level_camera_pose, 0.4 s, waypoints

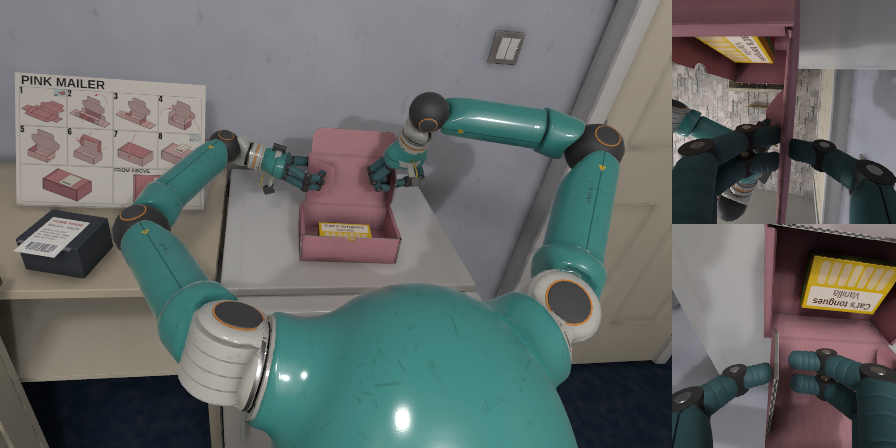R 172 479 894, -11 90 42, -97 -1 -24, 13, tips 0 -18 130, 12 12 130, -12 12 130. L 29 484 915, 98 20 -4, 4 0 100, 3, tips 0 11 129, 12 -9 132, -12 -10 128. Base. Camera 627, 6 55 83, 99 -11 0
R543620474489590542403499476013t500500500i500500500m500500500 L507621479598520496504500600003t500500500i500500500m500500500 B500500500

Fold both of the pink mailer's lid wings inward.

R541620472466584543417494445058t500474499i500519500m500518500 L507621479598520496504500600000t500489493i500509495m500509495
